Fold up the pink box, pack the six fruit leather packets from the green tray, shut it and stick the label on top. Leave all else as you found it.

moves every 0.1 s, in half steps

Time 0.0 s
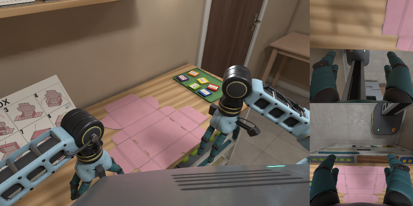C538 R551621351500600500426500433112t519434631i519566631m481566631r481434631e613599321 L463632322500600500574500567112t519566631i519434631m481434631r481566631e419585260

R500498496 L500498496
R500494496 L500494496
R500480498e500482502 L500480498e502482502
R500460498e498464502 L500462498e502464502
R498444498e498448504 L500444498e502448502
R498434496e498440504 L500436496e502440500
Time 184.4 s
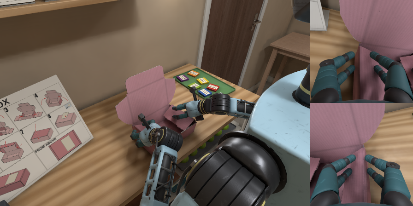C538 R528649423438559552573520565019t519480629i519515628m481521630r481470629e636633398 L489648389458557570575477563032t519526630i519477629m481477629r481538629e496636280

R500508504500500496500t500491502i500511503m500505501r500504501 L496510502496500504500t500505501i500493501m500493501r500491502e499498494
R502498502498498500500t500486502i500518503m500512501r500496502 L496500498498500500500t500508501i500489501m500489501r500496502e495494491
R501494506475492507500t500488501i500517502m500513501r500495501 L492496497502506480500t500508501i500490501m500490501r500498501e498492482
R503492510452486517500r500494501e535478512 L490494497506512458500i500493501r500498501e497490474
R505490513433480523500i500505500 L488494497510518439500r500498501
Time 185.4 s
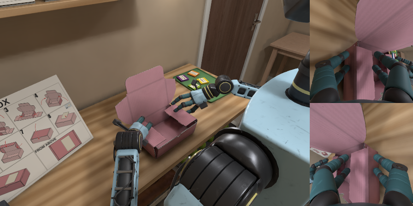C538 R529646425420559500552571548055t519464631i519535631m481537631r481464631e647622407 L487646389507560580558432545055t519536631i519465631m481463631r481535631e487628270

R519500534436464531500 L469500487519534434500m500501501
R521502534442462532500 L465502484520536440500
R523502533457468528500m500498500 L466502482519532450500
R527504531472478521500 L468504481516526461500m500502500
R531508529483484512500m500498500 L468506477513518473500m500501500
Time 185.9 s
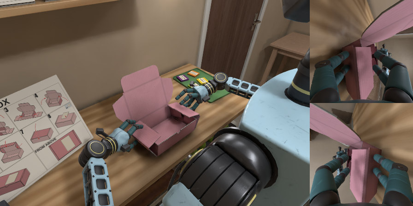C538 R533646432415533458526594522056t519464631i519536631m481537631r481463631e641626407 L481646386550536578529407524056t519536631i519464631m481463632r481536631e484628273

R535510530489488509500m500499500 L467508472510514481500
R537514530489490507500 L465510470507512487500
R533514530491490507500 L461510470509512491500i500501500r500499500
R524510523493494505500 L459506472518516504500t500494500i500508499m500508499r500492499
L454498475530520517500t500497500i500503500m500503500r500497500
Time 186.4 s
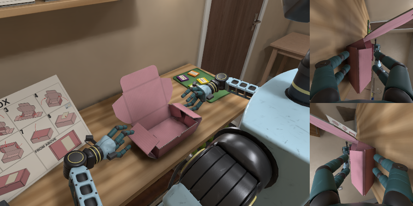C538 R540648438417525450519597517056t519464631i519536631m481536631r481463631e637626409 L474648381560526575522404516055t519536631i519465631m481464631r481535631e484628277

L450488479549528533500t500492499i500511498m500511498r500489498
L446478482561534547500t500501500i500498500m500499500r500501500
L445470490571538556500t500502500
L448466499574538560500t500500501i500500501m500500501r500500501
L458462516580530559500t500493499i500509499m500509499r500491499
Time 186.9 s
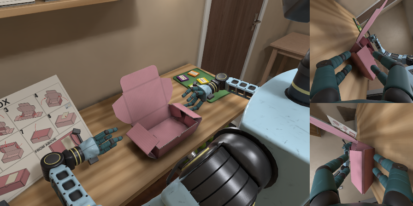C538 R541649439417524450518597516056t519464631i519536631m481536631r481463631e637626409 L462643377571516568549419467047t519532631i519469631m481469631r481531631e479626288

L470460533584520557500t500496500i500503500m500503500r500497500
L482456552589512554500t500492499i500511498m500512498r500488498
L492456561586508547500t500501501i500498501m500498501r500502501
L497468548563506533500
L501482528i500495501m500495501r500506501
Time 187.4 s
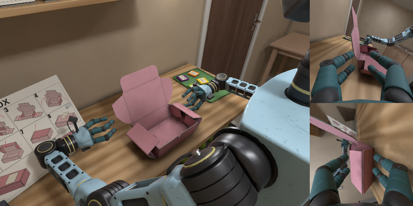C538 R541649439417524450518597516056t519464631i519536631m481536631r481463631e637626409 L458635386575503566563468429034t519526631i519476630m481476631r481523631e476621305

L501492510513500507500t500501500
hold
hold
hold
L503504508492500495500t500497499i500504499m500505499r500496499
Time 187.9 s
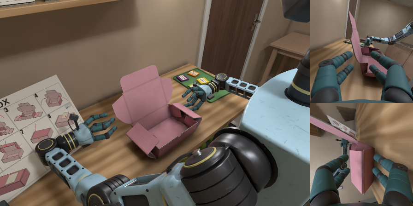C538 R541649439417524450518597516056t519464631i519536631m481536631r481463631e637626409 L457634388576500566564478426040t519528631i519472631m481473631r481528631e476620307

L504506521485500488500t500493498i500509498m500510497r500491498
L505508529482500484500t500498499i500503499m500503499r500497499
L507508531480498482500t500496501i500503501m500504501r500496501
L511506527485498488500i500502501r500497501
L518502524t500496501i500503501m500503501
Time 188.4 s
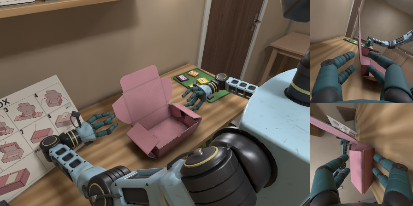C538 R541649439417524450518597516056t519464631i519536631m481536631r481463631e637626409 L458635394575500566561464430028t519522631i519478631m481479631r481521631e476618312

L524500523t500498500i500501500m500501500r500499500
L526500521t500495498i500507498m500508497r500493498
L528498521t500498500i500502500m500501500r500498500
L528500521t500496499i500506498m500506498r500494498
L528500519t500492497i500511496m500512496r500489496
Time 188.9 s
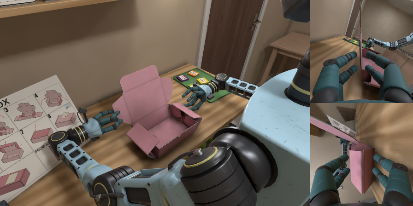C538 R541649439417524450518597516056t519464631i519536631m481536631r481463631e637626409 L463636398575501566561463430019t519518631i519483630m481484630r481517630e479620313

L524500519t500501501i500499501m500498501r500502501
L519498512r500505502
hold
hold
Lt500494500i500504501m500504501r500496501
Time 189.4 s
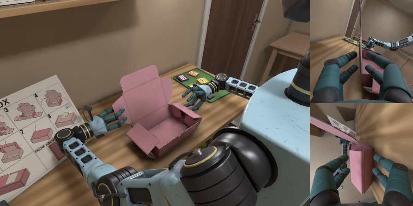C538 R541649439417524450518597516056t519464631i519536631m481536631r481463631e637626409 L467636401575501566561463431019t519518631i519483631m481483631r481517631e480621313

Lm500505500r500496500
Lt500494500i500505500m500505500r500495500
Lt500494500i500506500m500506500r500495500
Lt500494500i500506500m500505500r500495500
Lt500494500i500506500m500505500r500495500
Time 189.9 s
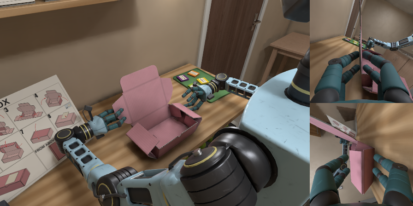C538 R541649439417524450518597516056t519464631i519536631m481536631r481463631e637626409 L467636401575501566561463431002t519508632i519490632m481490631r481511631e480621313

L502498496502500500500i500506500m500506500r500495500
L509496489507500507500t500499499i500501499m500502500r500495500
L516494482517500514500t500494497i500508496m500506497r500495497
L521492476522502518500t500488494i500517491m500515492r500486493
L521492472526502521500t500484491i500525486m500523486r500479487
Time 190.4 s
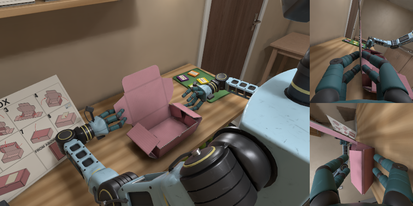C538 R541649439417524449518597516056t519464631i519536631m481536631r481463631e637626409 L468635400575501566563471428000t519506631i519491632m481493631r481508631e481624310

L523492472526502523500t500484491i500526485m500523486r500477487
L523494470526500523500
L523496470526500523500m500522487e512520463
L523498470528500523500t499485492
L525500470528502523500
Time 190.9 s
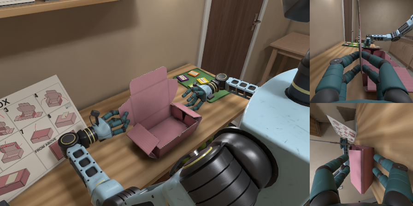C538 R541649439417524449518597516056t519464631i519536631m481536631r481463631e637626409 L472634395575501566566493425000t519505630i519492631m481494631r481507631e485629302

L523502470526502523500
L516502478
L509502487509502509500
hold
hold
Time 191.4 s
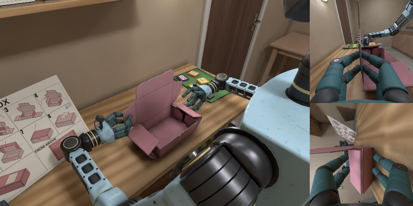C538 R541649439417524450518597516056t519464631i519536631m481536631r481463631e637626409 L476633391575501566565511425000t519505631i519492631m481494631r481507631e487631298

hold
R495500489502514502500
R490502483505530507500
R484500476507540509500
R485496474507542511500
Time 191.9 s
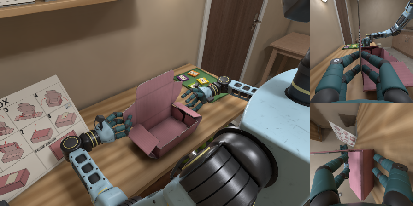C538 R539649437411523461518597516056t519464631i519536631m481536631r481463631e641628404 L476633391576500566565511425000t519505631i519492631m481494631r481507631e487631298

R482486476503532508500
R482480478499520508500
R478474478497508508500
R474474475495502506500
R473480473498500502500
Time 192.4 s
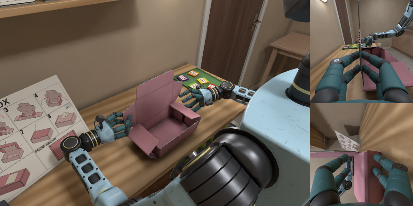C538 R535646433405518474515598514056t519464631i519536631m481536631r481463631e645630397 L476633390576500566565511425000t519505631i519492631m481494631r481507631e487631298

R473490473502502498500t500505500i500495500r500505500
R480504478511504489500
R486516482520508480500m500499500r500505500
R490520485529510475500t500506499i500491499m500489499r500509499
R492518485533512471500t500513497i500481495m500478496r500519495 L500504498t500486493r500478487
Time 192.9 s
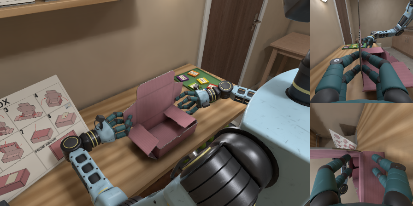C538 R531647429406529480525594521044t519470631i519530631m481534631r481470631e647627399 L476633391576501566565511425000t519505631i519492631m481494631r481507631e487631298

R492512485535514472500t500516496i500476493m500474494r500524493
R490506485537514472500t500498501i500504501m500501501r500497501
R490504485537514474500t500491503m500506502r500490503
R490508485537512476500m500508503r500488503
R491508489535512477500i500507501m500506502r500494501
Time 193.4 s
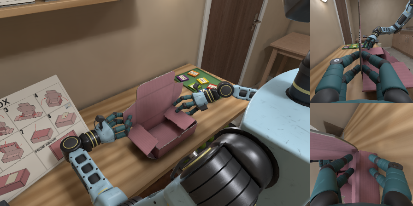C538 R529649427414550498545579541037t519472631i519525631m481528631r481472631e650622404 L476633390576501566565511425000t519505631i519492631m481494631r481507630e486631298

R493506491535512477500r500499500
R493506493534512479500
R495506493534512479500
R497506494532512481500m500499500
R497506494528510483500m500498499
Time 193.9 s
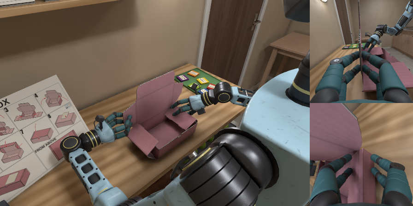C538 R528651426422560516558562553041t519471631i519528631m481532632r481470631e645628401 L476633390576501566565511425000t519505631i519492631m481494631r481507630e486631298

R498504498519506488500m500497499r500502500
R500502498511504493500
hold
hold
Rr500503499
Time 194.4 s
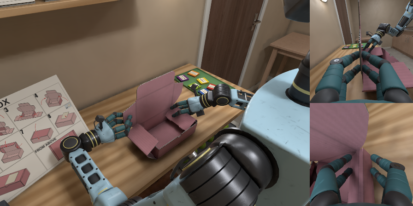C538 R528651425427563526564552557041t519471631i519528631m481529631r481470631e643630399 L476633390576501566565511425000t519505631i519492631m481494631r481507630e486631299

hold
R500502500504500498500t500503499i500496500m500496499r500505499
R500502500511502493500t500511497i500484496m500483496r500517496
R498504498517502490500t500520494i500471490m500470490r500530490
R498504498519504488500t500521492i500469486m500467485r500535485
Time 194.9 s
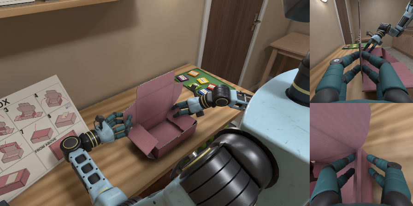C538 R528652425429564529566547559016t519482628i519514628m481521630r481482629e642631398 L476633390576501566565511425000t519505631i519492631m481494631r481507630e486631298

R498502496519504488500t500493503i500510504m500504502r500493503
R498500496519504490500t500490504i500521508m500508503r500481506e484508496
R498500496517502494500t500488504i500524507m500509503r500478506
Rt500496500i500511502r500485502
Rt500500499i500502500m500501500r500492501
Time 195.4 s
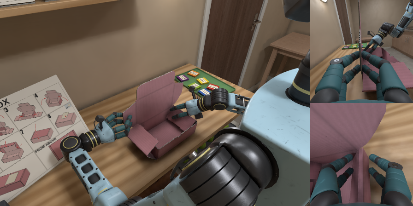C538 R528653425434564538570535562036t519474632i519525631m481525632r481472632e639633397 L476633390576501566565511425000t519505631i519492631m481494631r481507630e487631299

Rt500502499m500499499
Rr500501500
Rm500499500r500503500
Ri500499500r500505499
Rr500506499
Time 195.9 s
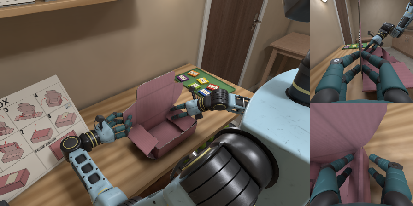C538 R528653425434564539570534563034t519475631i519525631m481525631r481468632e639633397 L476633390576501566565511425000t519505631i519492631m481494631r481507630e486631299

Rr500507499
Rr500507499
Rr500507499
Rr500507499 Lt500486494i500526485r500477486
Rr500507499
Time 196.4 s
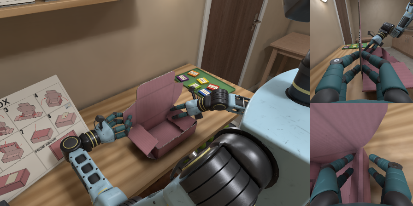C538 R528653425434564539570534563034t519475631i519525631m481525631r481473632e639633397 L476633390576501566565511425000t519505631i519492631m481494631r481507630e486631299

Rr500507499
hold
hold
Rr500505498
Rt500502501i500497500m500497500r500505499
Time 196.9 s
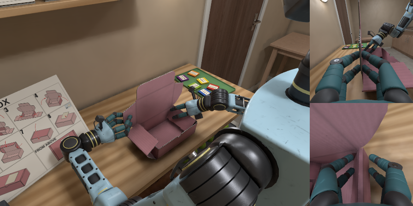C538 R528653425434564539570534563034t519475631i519525631m481525631r481476631e639633397 L476633390576500566565511425000t519505631i519492631m481494631r481507630e487631299

R504500500506502497500t500504501i500495500m500495500r500502500
R506502499513506491500t500501500i500498500m500498500r500502500 L500504502
R506504497519506488500t500505498i500491497m500490497r500511497
R505504494521506488500t500511495i500483493m500482493r500521492
R504506496521504490500t500511496i500483493m500482493r500521492 L500504502
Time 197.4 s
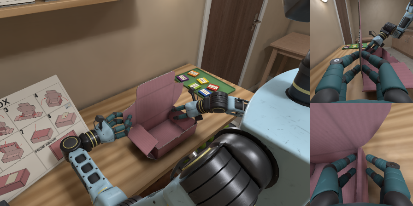C538 R529653425438564547573525563016t519482629i519514629m481516629r481482630e637634395 L476633391576500565565511425000t519505631i519492631m481494631r481507630e486631299

R502508498521504492500t500495502i500506503m500505502r500497502
R502510498517502494500t500494503i500512505m500508503r500490504
R500512498t500494503i500513505m500509504r500489504 L500504502
R500512498507500495500t500499501i500505502m500504502r500493502
R498510498509500491500i500502500m500501500
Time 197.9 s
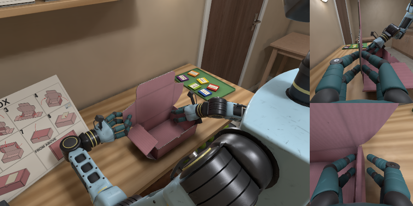C538 R529655425442561554575514564026t519479632i519520632m481521632r481477632e636636393 L475633391576500565565511425000t519505631i519492631m481494631r481507630e486631299

R498510498512500485500m500499499r500499500e481506506
R498510498514500483500r500501499
R496512498516500484500r500503499
R496512496516502484500
R494512495518502486500r500504499
